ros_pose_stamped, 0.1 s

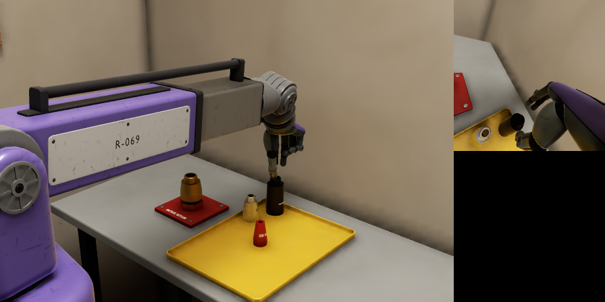R 740 262 916, 0 0 -100, 80 60 0, 50, tips 15 15 122, 24 80 123, 6 80 123, -8 32 78, -18 32 70. Base. Camera -109 -681 1483, 56 73 -39, 79 -61 -1
pose: {position: {x: 0.7401, y: 0.2616, z: 0.9156}, orientation: {x: -0.445, y: -0.896, z: -0.002, w: 0.001}}
gripper: {position: 0.0500}
thumb: {thumb_x: 0.0147, thumb_y: 0.0148, thumb_z: 0.1220}
index: {index_x: 0.0239, index_y: 0.0799, index_z: 0.1230}
middle: {middle_x: 0.0058, middle_y: 0.0798, middle_z: 0.1227}
ring: {ring_x: -0.0083, ring_y: 0.0317, ring_z: 0.0778}
little: {little_x: -0.0181, little_y: 0.0322, little_z: 0.0703}
base: {forward: 0.0000, left: 0.0000, turn_left: 0.000}

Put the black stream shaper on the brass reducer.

pose: {position: {x: 0.7399, y: 0.2634, z: 0.8906}, orientation: {x: -0.445, y: -0.896, z: -0.002, w: 0.001}}
gripper: {position: 0.0502}
thumb: {thumb_x: 0.0148, thumb_y: 0.0148, thumb_z: 0.1220}
index: {index_x: 0.0233, index_y: 0.0802, index_z: 0.1228}
ring: {ring_x: -0.0084, ring_y: 0.0309, ring_z: 0.0766}
little: {little_x: -0.0179, little_y: 0.0325, little_z: 0.0697}
base: {forward: 0.0001, left: 0.0000, turn_left: 0.000}
